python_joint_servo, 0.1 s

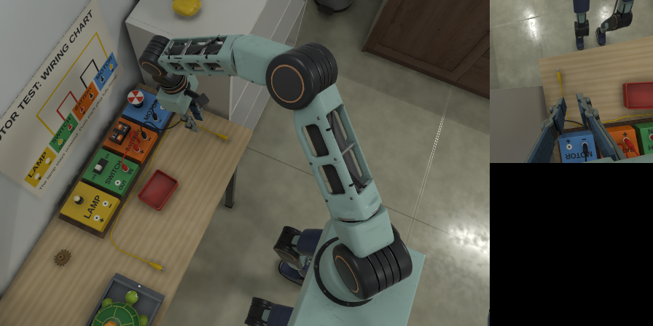R joints 41 54 31 79 -34 68 -5, 520 -232 126, -21 -5 -98, -9 100 -3, 25. Torso joints 390. Base. Camera 237 204 1140, 10 -35 -93, -91 -40 5
arm.servo_j([0.708, 0.944, 0.545, 1.377, -0.598, 1.185, -0.095])
arm.gripper.move(0.025)
torso.move(0.390)
base.move(0.000, 0.000, 0.000)

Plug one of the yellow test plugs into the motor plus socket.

arm.servo_j([0.608, 1.113, 0.468, 1.131, -0.619, 1.461, -0.168])
